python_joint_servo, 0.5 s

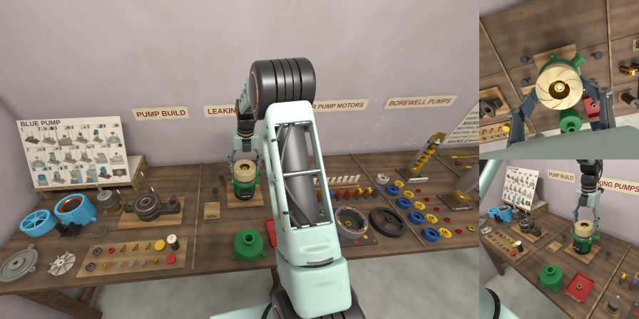R joints 1 43 -2 84 2 53 2, 597 -20 189, -1 0 -100, -10 -100 0, 97. Torso joints 436. Base. Camera 3 119 779, 73 -14 -66, -19 -98 0
arm.servo_j([0.013, 0.744, -0.033, 1.474, 0.029, 0.929, 0.042])
arm.gripper.move(0.097)
torso.move(0.436)
base.move(0.000, 0.000, 0.000)

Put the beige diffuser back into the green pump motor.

arm.servo_j([0.013, 0.773, -0.032, 1.485, 0.030, 0.887, 0.041])
arm.gripper.move(0.091)
